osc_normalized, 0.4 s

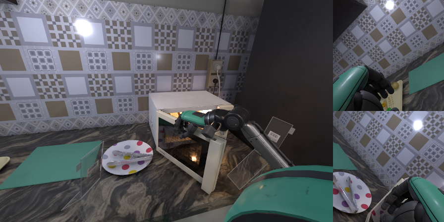R 401 -397 236, 43 4 -90, 90 8 43, 5, tips 15 37 124, 21 57 125, 4 57 125, -12 57 121, -27 59 109. L 441 228 284, 48 -14 -87, -84 22 -50, 26, tips 15 -27 124, 21 -67 126, 4 -67 125, -12 -68 122, -28 -70 109. Base. Head -40 21. Camera 94 -60 527, 69 -60 -40, -64 -76 3

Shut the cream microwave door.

[0.035, -0.482, 0.003, 0.002, -0.006, 0.002, 0.90, 0.000, 0.000, 0.000, 0.000, 0.000, 0.000, 0.000, 0.000, 0.000, 0.000, 0.000, 0.000, 0.000, 0.000, 0.000, 0.000, 0.000, 0.000, 0.000, 0.000, 0.000, 0.46, 0.000, 0.000, 0.000, 0.000, 0.000, 0.000, 0.000, 0.000, 0.000, 0.000, 0.000, 0.000, 0.000, 0.000, 0.000, 0.000, 0.000, 0.000, 0.000, 0.000]
